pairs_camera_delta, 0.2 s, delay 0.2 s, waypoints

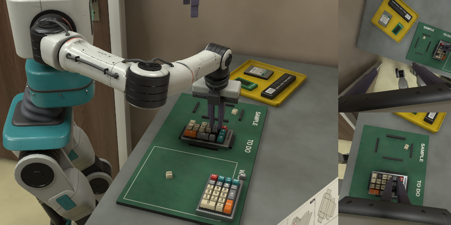R 143 32 1307, 7 69 72, 95 17 -25, 14. L 73 -367 1492, -1 85 53, 15 52 -84, 128. Base. Camera 1580, 1 -85 -53

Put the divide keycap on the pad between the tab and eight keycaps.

R: position x=+0 y=+1 z=+1 rotation rx=+0.0 ry=+0.4 rz=+0.2 grip=+10 | L: position x=+0 y=+0 z=+0 | base forward=-1 left=+0 turn_left=+0.0
